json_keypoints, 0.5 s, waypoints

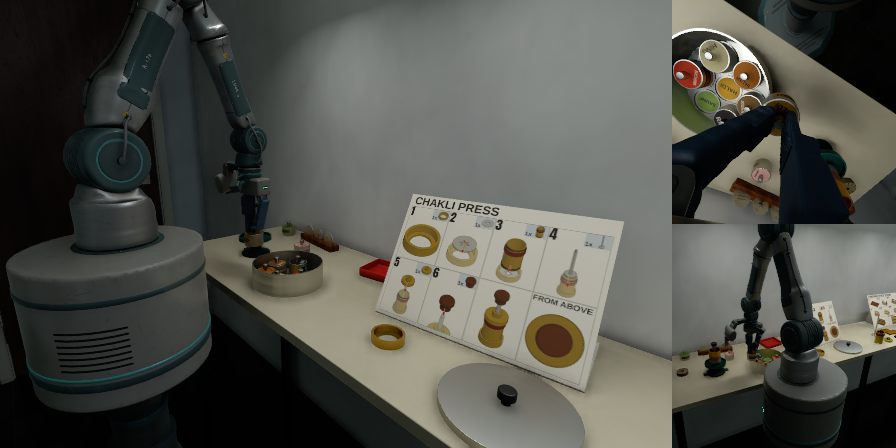R 250 -277 142, 0 1 -100, 76 66 1, 12. Base. Camera -799 -280 420, 94 -22 -25, -23 -97 1
{"arm": {"points": [249.7, -278.2, 262.2, 238.0, -287.2, 142.0, 262.5, -266.0, 142.4]}, "base": [0.0, 0.0, 0.000]}

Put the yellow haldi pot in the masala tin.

{"arm": {"points": [174.7, -366.4, 240.5, 163.4, -374.8, 120.5, 185.7, -357.2, 120.5]}}
